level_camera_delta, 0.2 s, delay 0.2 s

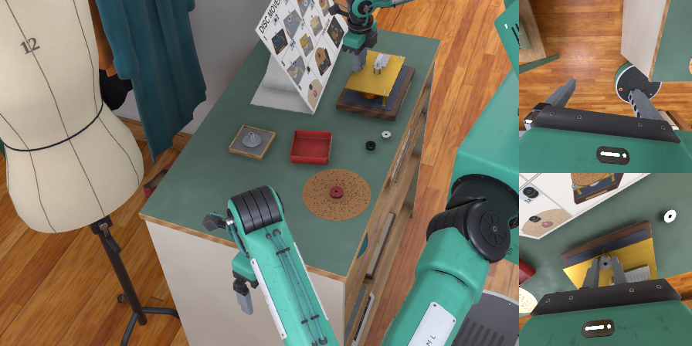R 185 1121 1425, 1 100 -1, 57 0 82, 23. L -73 985 633, 0 100 0, 57 0 82, 110. Base. Camera 1209, -6 73 68, 100 9 0

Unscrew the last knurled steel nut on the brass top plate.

R500500502500469500515 L500500500500500500500 B500500500
